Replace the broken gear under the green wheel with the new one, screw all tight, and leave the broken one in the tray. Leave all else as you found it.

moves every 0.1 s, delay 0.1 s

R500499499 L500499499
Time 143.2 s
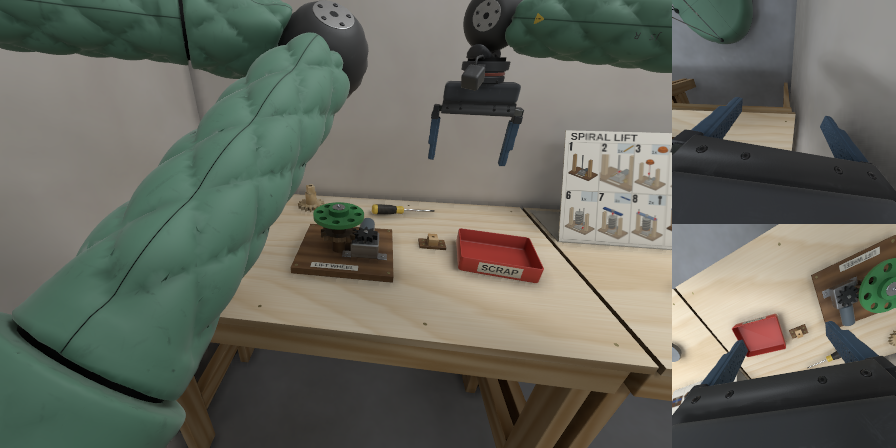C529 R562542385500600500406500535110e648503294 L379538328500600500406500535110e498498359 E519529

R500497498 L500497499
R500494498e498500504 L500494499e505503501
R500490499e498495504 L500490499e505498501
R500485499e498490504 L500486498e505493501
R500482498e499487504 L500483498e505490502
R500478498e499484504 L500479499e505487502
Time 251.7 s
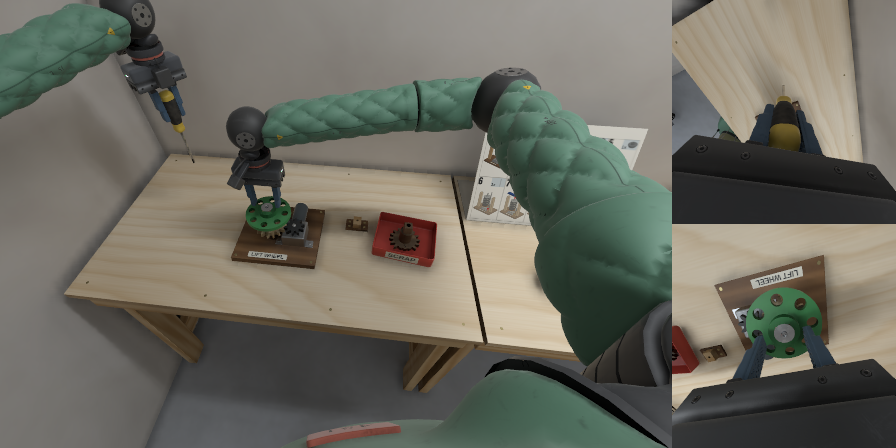C550 R460640389500600498401500515062e586568380 L409598422500600500567500574029e348559311 E482549

R518475507467517508500 L553494469500482499500
R518476509464519511500 L553494469499482499500
R517476510463520514500 L553494469499483500500
R516474511464520517500 L552494469500483500500
R516473512465521520500 L552494468500482499500
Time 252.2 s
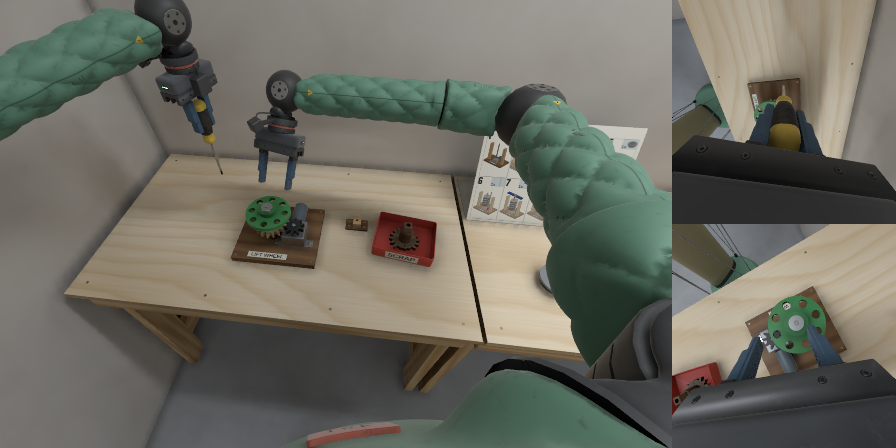C549 R467627393476583450410500543062e599575375 L432596407501600500542499591029e349561312 E482549

R515472513467520522500 L550495469500483499500e516505514
R515471515469520524500 L547498470500484499500e517503515
R514472516471520525500 L540503474500486499500e517507514
R512478514477517522500 L524513483499491499500
R509482511483513518500 L511519492
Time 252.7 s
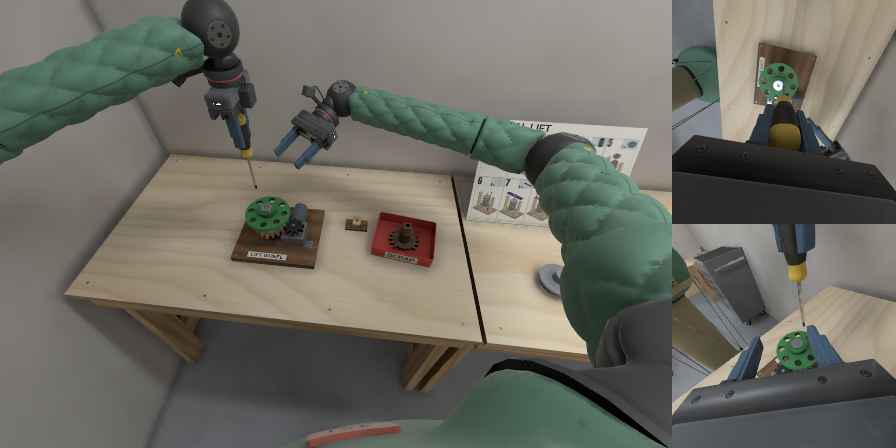C549 R475613401431529434431499572062e616594363 L456596391501600501514499599029e355562318 E482549

R503490505491507510500 L501515497500499500500
R500496501
hold
hold
hold
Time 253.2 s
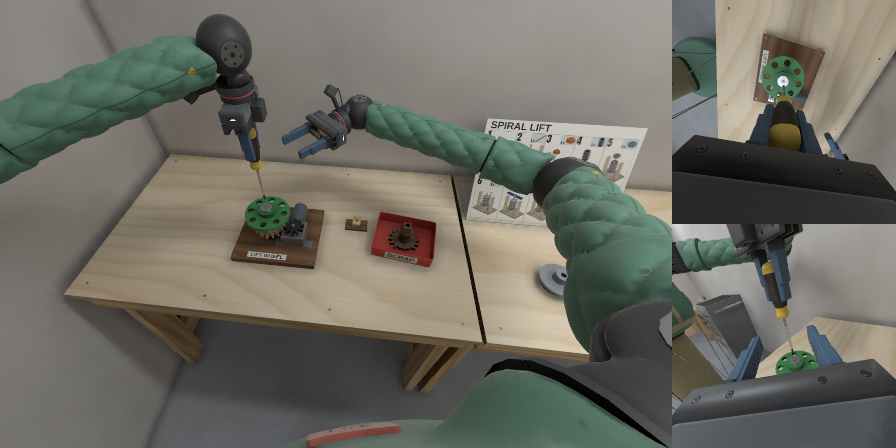C549 R478608404420507440440500580062e621601357 L459602390501600501511499599029e356566318 E482549

hold
R498499498
R497499497 L498498498
hold
L498498498
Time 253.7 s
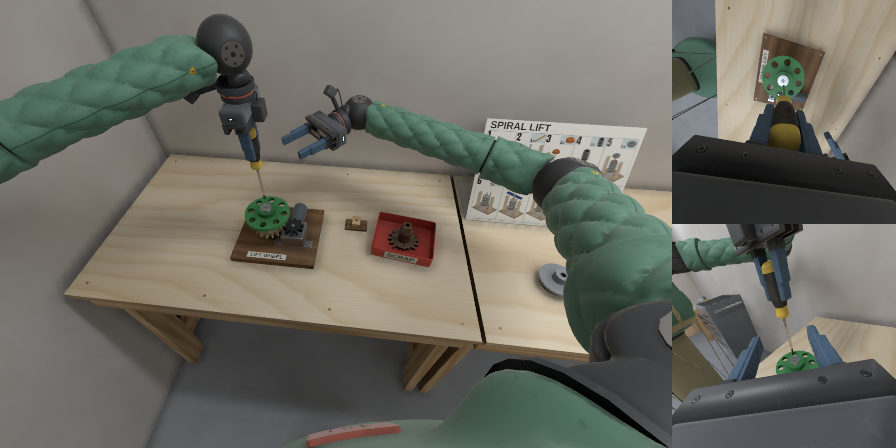C549 R477608404420507440440500580062e620601357 L459602390501600501511499599029e356566318 E482549

hold
hold
L500505498
L499512498
L499515498500499500500
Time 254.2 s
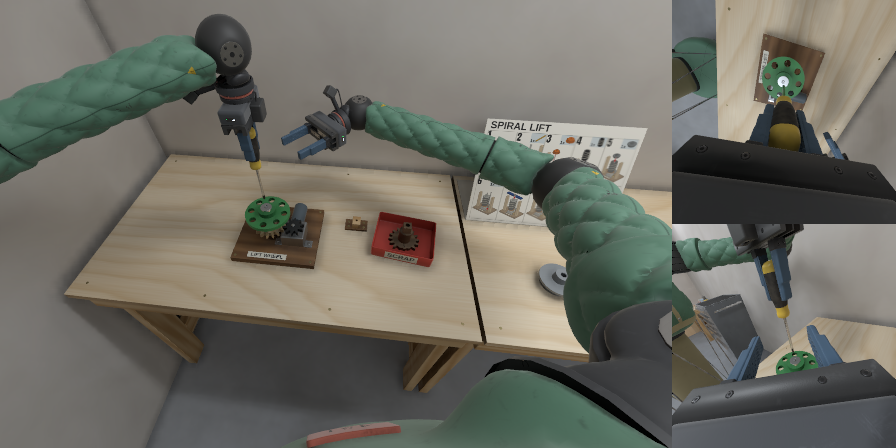C549 R477608404420507440440500580062e620601357 L459602390501600501511499599029e356566318 E482549

L499512499
L499509499
L499506498501501499500
L499503498501505499500
L500503499500513500500
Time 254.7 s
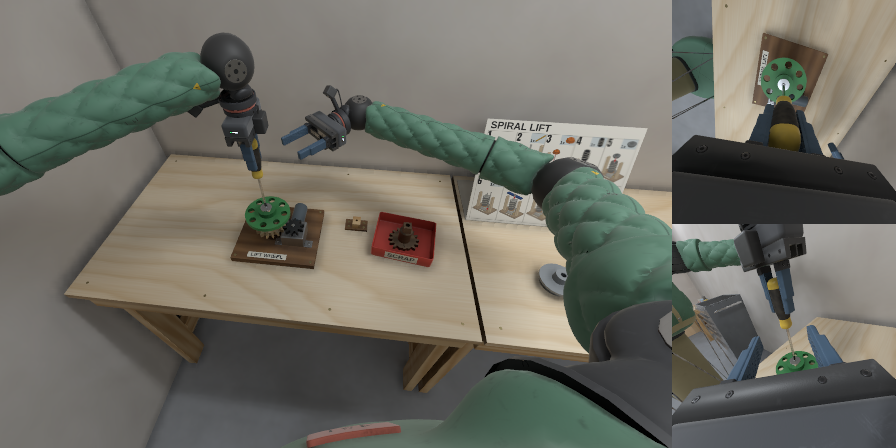C549 R477608404420507440440500580062e620601357 L458608389501600501511499599029e355570317 E482549

R499499499 L500503499500530500500
L500502499500546500500
L500502498500555499500
L500502498500556500500
L500502498500557500500
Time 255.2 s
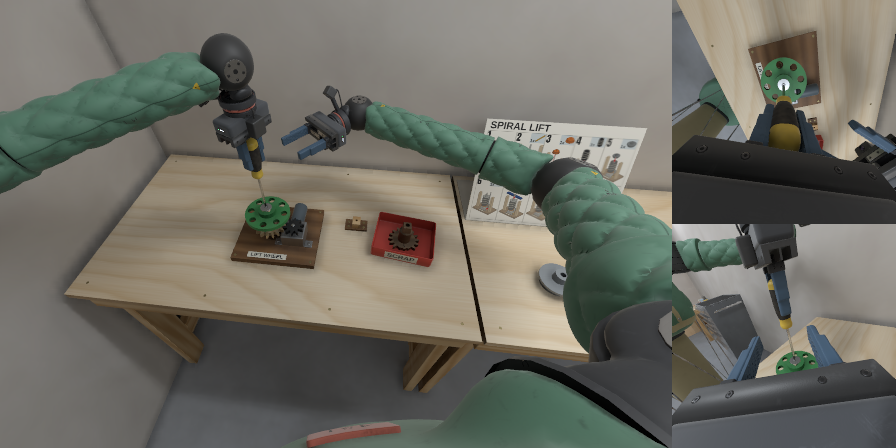C549 R477609404420507440440500580062e620601357 L458608390502600500564499577029e355568317 E482549

L500502498500557499500
L499502498500558499500
L499502497500558500500
L500502497500557500500
L500502498500557500500
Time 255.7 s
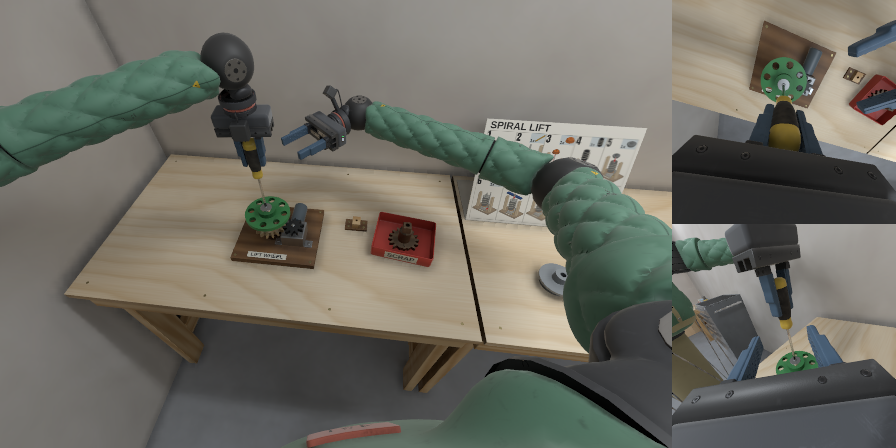C549 R477609404420507440440500580062e620601357 L458608390501600499599499488029e355566318 E482549

L499502498499559500500e505495505
L499502498499558500500
L499502498500560500500
L499502497500561500500
L499502498500561501500
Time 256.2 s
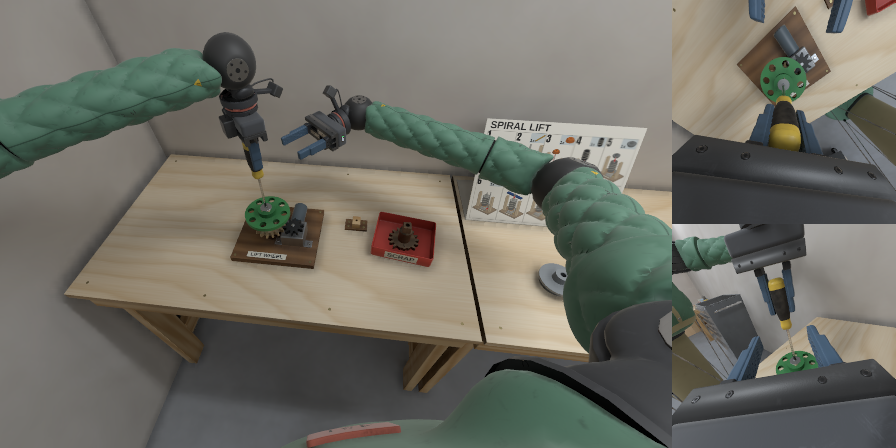C549 R477608404420507440440500580062e620601357 L458608390500600498542499409029e355562318 E482549

L499502498500560501500
L499502499500560501500
L498502499500559501500
L498502499500558501500
L498502498500558501500
